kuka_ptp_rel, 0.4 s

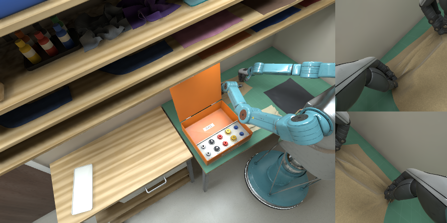R joints 59 -4 -61 29 18 -44 49, 638 -66 25, 0 0 -100, 100 -4 0, 0, tips 14 42 126, 22 47 125, 2 49 127. L joints 48 3 -36 44 9 -46 28, 631 130 15, 0 0 -100, -100 3 0, 0, tips 16 -41 125, 23 -54 126, 5 -51 124. Torso joints 367. Base. Camera -42 746 1178, 54 -14 -83, -47 -87 -16

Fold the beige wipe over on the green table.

R: PTP_REL {A1 0.56, A2 4.25, A3 -5.85, A4 8.91, A5 3.42, A6 -4.41, A7 3.86}
L: PTP_REL {A1 -0.49, A2 0.90, A3 0.15, A4 3.69, A5 0.14, A6 -2.74, A7 0.11}
L: GRIP(0.5)
